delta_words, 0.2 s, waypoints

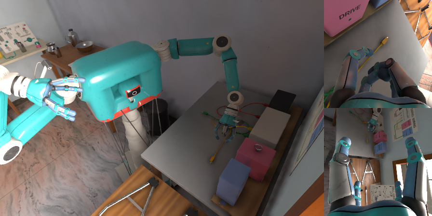R -304 334 452, 84 53 13, 22 -12 -97, 126, tips 0 -73 123, 72 0 123, 0 72 123, -72 0 123. L 234 754 597, -36 74 -58, -39 -68 -63, 0, tips 0 -16 97, 21 0 123, 0 15 74, -22 0 123. Base. Camera 834, -6 65 75, 100 10 0

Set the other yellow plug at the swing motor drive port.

R right 0 L left 21 down 15 near 25 cw 4t500492488i500500500m500502505r500500500 B500500500
